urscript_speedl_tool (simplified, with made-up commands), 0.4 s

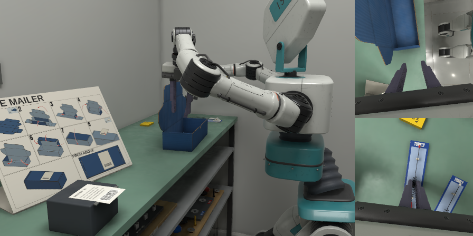R 34 367 1716, -21 98 1, 7 0 100, 10. L 12 211 1171, -2 98 19, 96 7 -29, 44. Base. Camera 1249, 0 20 98, 100 1 0

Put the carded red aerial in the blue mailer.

right: speedl(in_tool([0.019, -0.001, -0.100, 0.00, 0.00, 0.00]), a=5)
right: rq_move(255)
left: speedl(in_tool([0.000, 0.000, 0.000, 0.00, 0.00, 0.00]), a=5)
left: rq_move(168)
set_base([0.000, 0.000, 0.000])
